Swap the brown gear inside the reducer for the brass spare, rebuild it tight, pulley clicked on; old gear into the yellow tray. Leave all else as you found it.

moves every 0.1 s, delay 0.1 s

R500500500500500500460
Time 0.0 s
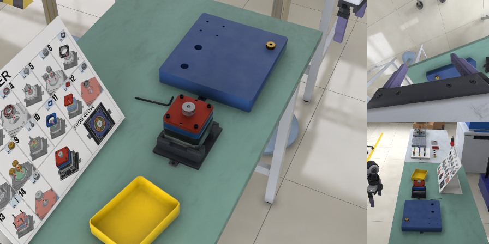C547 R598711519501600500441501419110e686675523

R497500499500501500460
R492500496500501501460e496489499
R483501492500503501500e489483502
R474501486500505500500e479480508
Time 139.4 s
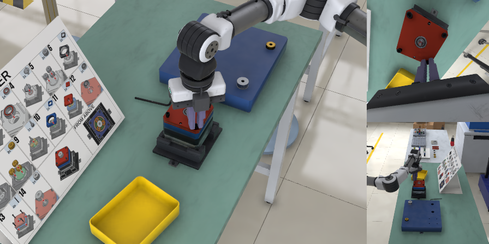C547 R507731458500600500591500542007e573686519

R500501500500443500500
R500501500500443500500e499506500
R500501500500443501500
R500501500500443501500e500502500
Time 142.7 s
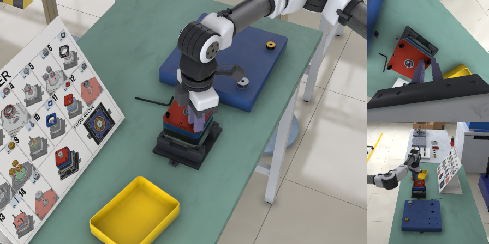C547 R506731458500600500520500402017e574680518

R500500500499558500500
R500500500500558500500
R500500499500557500500e502489498
R500500500500557499500
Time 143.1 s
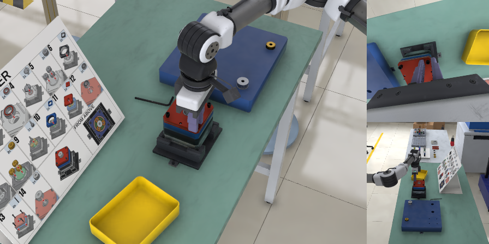C547 R506732458500600500450500413017e575677518

R500499500500557500500e503487498
R500499500499557500500
R500500500500557500500e503487498
R500500500500557500500
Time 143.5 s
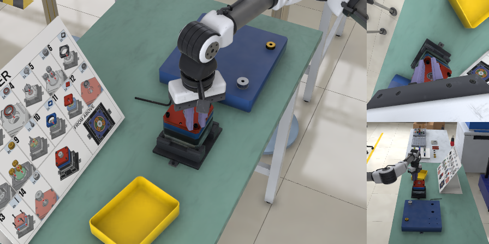C547 R507731458500600500403500477017e575672517

R500500499500555500482e502486496
R500500500499542500500
R500500500499523500500
R500500501500491500500e500500500
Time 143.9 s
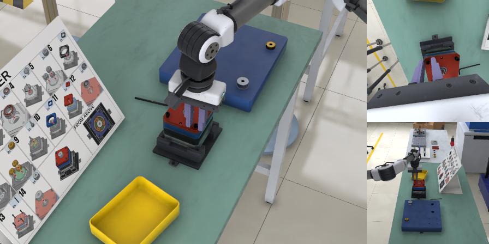C547 R507731458500600500409500542013e576667516

R500500500501461500500
R500500500500446500500
R500500500500443500500e498514504
R500500501500443501500
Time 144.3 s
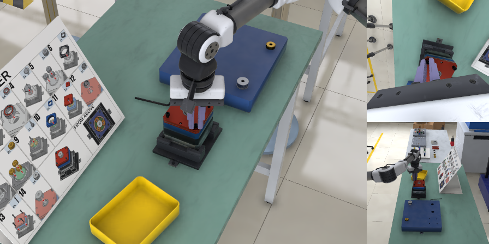C547 R507731458500600500400500491008e576670517

R499500501500443501500e498510502
R499500501500443500500
R499501501500443500500e498509501
R499501501500443501500
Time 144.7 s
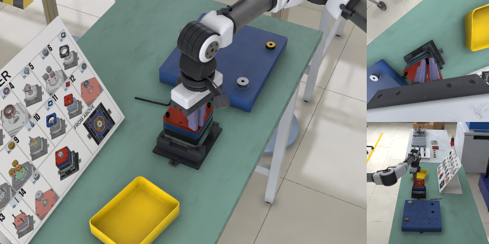C547 R507731458501600500439500421008e575675518

R499501501500443501500
R499501500500443501500e498510501
R499501500500443501500
R499501500500443501500e499507501
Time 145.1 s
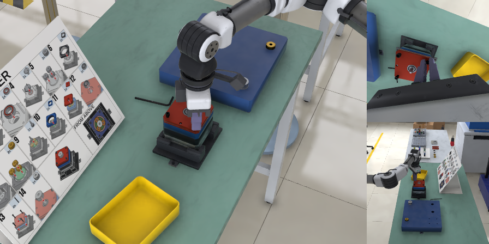C547 R507731458501600500516500401008e574679518

R499501500500443501500
R499501500500443501500e498508500
R499501500500443501500
R500501500500443501500e499506500
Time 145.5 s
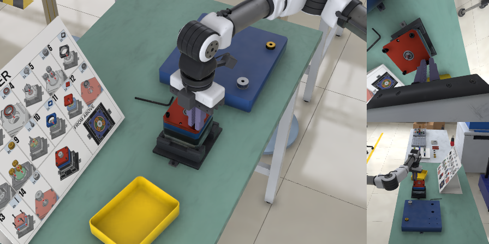C547 R507731458501600500588499453008e573684519

R500501500500443501500
R500501500500442501500e499505500
R500501500500442501500
R500501500500443501500e499505500
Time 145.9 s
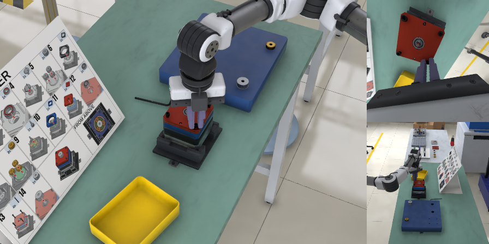C547 R507731458500600500597500523008e573685519

R500501500500443500500
R500501500500443500500e499506500
R500501500500443501500
R500501500500443501500e500503500
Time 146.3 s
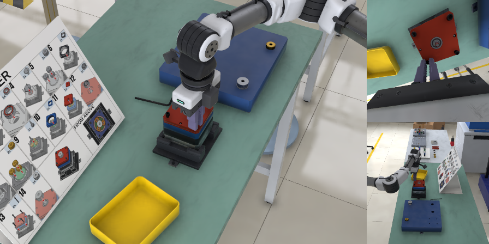C547 R506731458500600500541500591008e572688518

R500501500500443500500
R501501500500443500500e500503500
R501501501500445501510
R501501501500458500508
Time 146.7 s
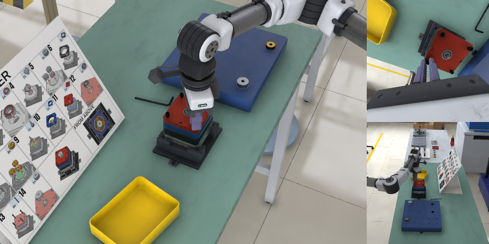C547 R506731458500600500463500593008e572690518

R501501501500473500500
R500501501500487500500
R500502501
hold
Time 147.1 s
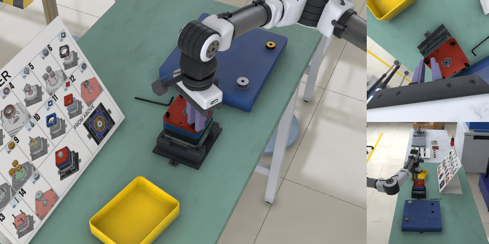C547 R506731458500600500441500581016e572691518

hold
hold
hold
R500500500500522500500e499494499
R500500500500545499500
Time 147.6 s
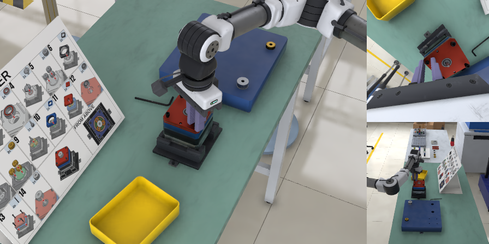C547 R506731458500600500443500582016e572692518

R500500500500556499500e501493500
R500500500500557500500
R500499500500557500500
R500499500500557500500e500496500
